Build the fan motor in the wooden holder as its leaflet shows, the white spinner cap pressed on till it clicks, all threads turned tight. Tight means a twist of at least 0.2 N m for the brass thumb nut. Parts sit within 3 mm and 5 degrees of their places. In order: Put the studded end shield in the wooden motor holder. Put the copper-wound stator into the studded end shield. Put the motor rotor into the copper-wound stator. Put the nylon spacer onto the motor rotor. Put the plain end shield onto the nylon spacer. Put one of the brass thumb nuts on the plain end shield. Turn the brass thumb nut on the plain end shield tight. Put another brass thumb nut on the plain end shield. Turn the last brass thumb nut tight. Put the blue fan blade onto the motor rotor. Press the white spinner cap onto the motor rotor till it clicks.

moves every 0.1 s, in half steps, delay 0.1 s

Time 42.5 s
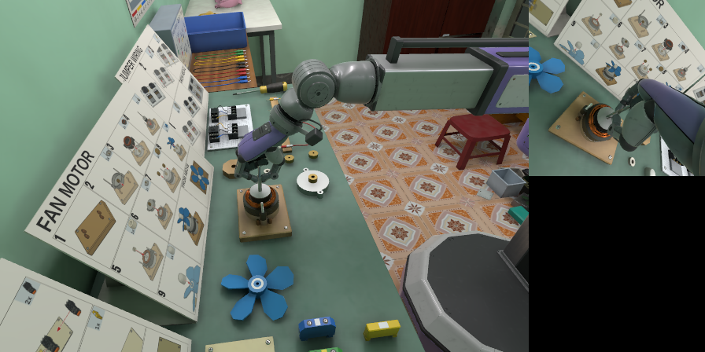C541 R490612375500600501400500490000t518537604i519555603m507533571r492529564l483530557e543564384

R502508502
R502508500
R502508502
R502506502
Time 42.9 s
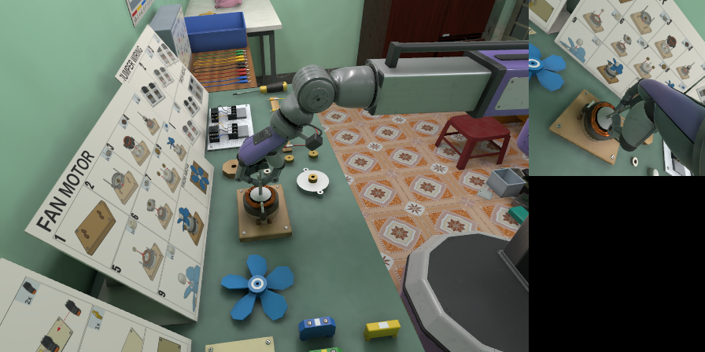C541 R490615375500600501400500490000t518537604i519555603m507533571r492529564l483530557e543566384

R502508502
R502508500
R502508500
hold
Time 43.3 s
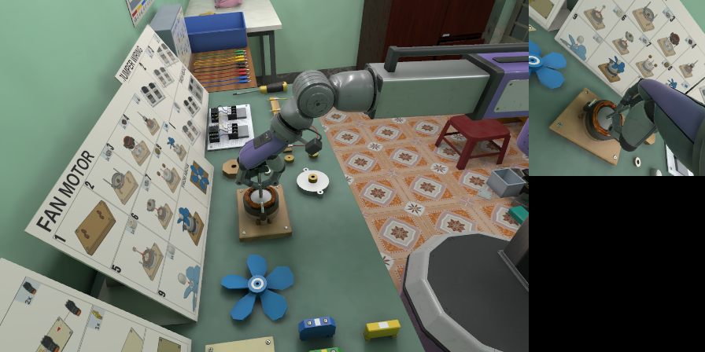C541 R490617375500600501400500490000t518537604i519555603m507533571r492529564l483530557e543568384

R502494502
hold
hold
hold
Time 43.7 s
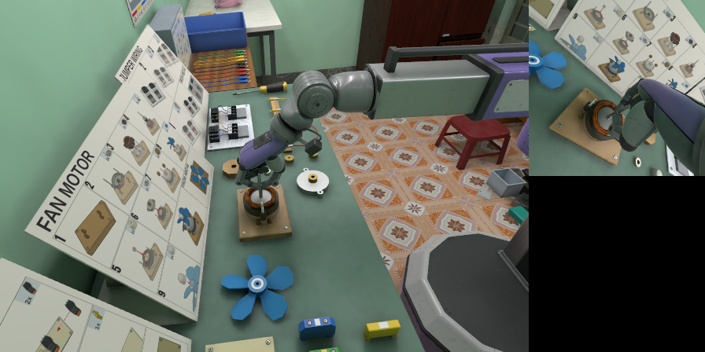C541 R490617375500600501400500490000t518538604i519555603m507533571r492529564l483530557e543568384

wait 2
R502498500t501503498i501497498r500500499
Rt500501500i500499500r500500499l501500500
R504498502t500499500i500501500r499500500l499500500
Rr499500500l500500501
R502498502t500498500i500501500r499500500l500500501
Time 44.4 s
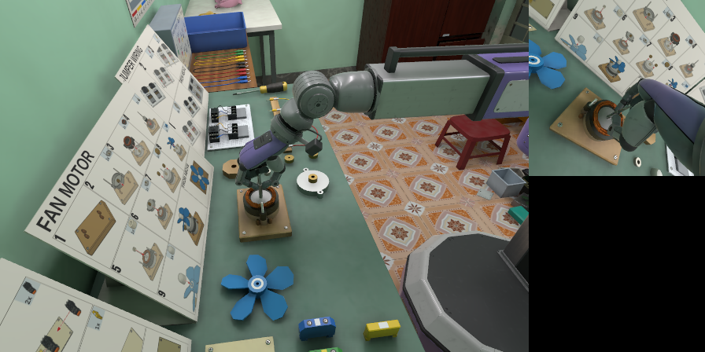C541 R490617375500600501400500490000t517537604i519557604m507533571r492529564l482530557e543568384

Rr501500500l501500500
Rt500495500i499503500
Rt500493499i498509501m500501504r500500503l500501504
Rt500490501i498512502m500501510l500501506
Rt500493500i499510501m500501507r499502509l500501510
